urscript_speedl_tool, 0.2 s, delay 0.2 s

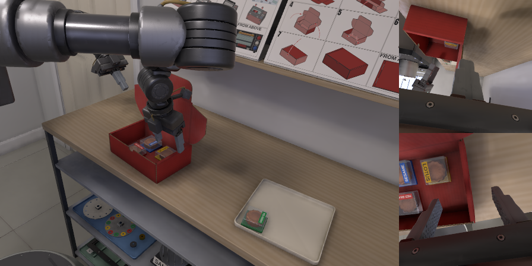R -54 495 748, 16 96 22, 79 0 -61, 76. L -246 458 1048, 57 64 -51, 66 0 75, 0. Base. Camera 1417, 4 52 85, 100 -7 0

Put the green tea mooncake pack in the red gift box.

speedl(in_tool([-0.008, 0.258, 0.013, 0.02, 0.03, -0.14]), a=5) # right
rq_move(80) # right
speedl(in_tool([0.000, 0.000, 0.000, 0.00, 0.00, 0.00]), a=5) # left
rq_move(255) # left
set_base([0.000, 0.000, 0.00])
